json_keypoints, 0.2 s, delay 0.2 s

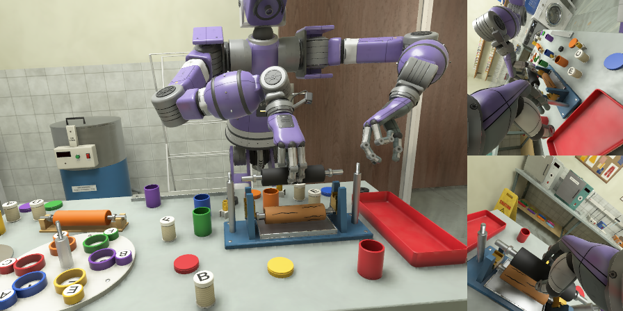R 533 -8 949, 0 0 -100, 100 1 0, 32, tips 15 23 124, 24 70 125, 5 70 125, -10 40 59. L 508 220 967, 44 2 -90, 0 100 2, 31, tips 15 -24 124, 24 -69 126, 7 -69 125, -10 -40 66. Base. Camera 1190 -167 1190, -96 4 -28, 6 100 -5
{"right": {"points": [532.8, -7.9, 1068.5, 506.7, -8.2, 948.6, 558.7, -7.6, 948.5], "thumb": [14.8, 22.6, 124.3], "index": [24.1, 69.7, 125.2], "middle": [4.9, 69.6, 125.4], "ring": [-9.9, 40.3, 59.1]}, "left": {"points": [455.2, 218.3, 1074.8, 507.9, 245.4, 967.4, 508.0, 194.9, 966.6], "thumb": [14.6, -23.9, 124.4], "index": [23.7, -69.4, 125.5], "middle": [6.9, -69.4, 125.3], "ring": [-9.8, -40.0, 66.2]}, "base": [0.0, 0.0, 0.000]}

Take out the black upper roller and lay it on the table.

{"right": {"points": [512.2, -69.5, 1128.7, 494.2, -72.8, 1008.6, 530.8, -66.3, 1008.7], "thumb": [17.9, 58.5, 110.8], "index": [22.0, 50.9, 119.2], "middle": [5.2, 50.7, 118.0], "ring": [-9.9, 42.1, 55.8]}, "left": {"points": [454.7, 217.8, 1074.9, 507.4, 245.1, 967.6, 507.6, 194.3, 966.8], "thumb": [14.7, -23.7, 124.4], "ring": [-9.8, -40.0, 66.3]}, "base": [-0.1, -0.1, 0.000]}
